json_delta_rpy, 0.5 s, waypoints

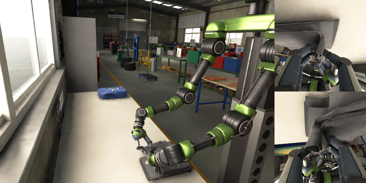R 601 -54 91, -25 64 -72, -96 -26 10, 0, tips 0 -8 141, 12 10 145, -12 9 145. L 600 61 91, -25 -64 -72, 96 -26 -10, 0, tips 0 7 141, 12 -10 145, -12 -9 144. Base. Camera 978 823 746, -31 -91 -28, -95 32 3

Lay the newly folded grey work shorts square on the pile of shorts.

{"right": {"position": {"x": 8.4, "y": -0.1, "z": -19.5}, "rotation": {"roll": 0.2, "pitch": 1.5, "yaw": 0.0}, "thumb": {"thumb_x": 0.0, "thumb_y": 22.0, "thumb_z": -13.2}, "index": {"index_x": 0.0, "index_y": -19.0, "index_z": -9.4}, "middle": {"middle_x": 0.0, "middle_y": -20.2, "middle_z": -10.3}}, "left": {"position": {"x": 8.6, "y": 1.9, "z": -19.9}, "rotation": {"roll": 0.0, "pitch": 2.0, "yaw": -0.1}, "thumb": {"thumb_x": 0.0, "thumb_y": -22.2, "thumb_z": -13.8}, "index": {"index_x": 0.0, "index_y": 20.0, "index_z": -10.0}, "middle": {"middle_x": 0.0, "middle_y": 19.0, "middle_z": -9.8}}, "base": {"forward": 0.0, "left": -0.1, "turn_left": 0.0}}
